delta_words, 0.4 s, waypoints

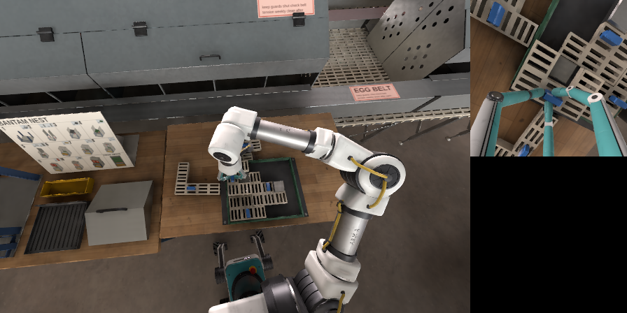R -14 646 162, 3 100 -2, 8 -2 -100, 14, tips 0 -15 200, 12 6 201, -11 6 201. Base. Camera 720, 0 93 36, 100 0 0

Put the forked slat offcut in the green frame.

R right 1 down 11 away 1 tipaway 0 close 13t500503499i486496496m514496496 B500501500
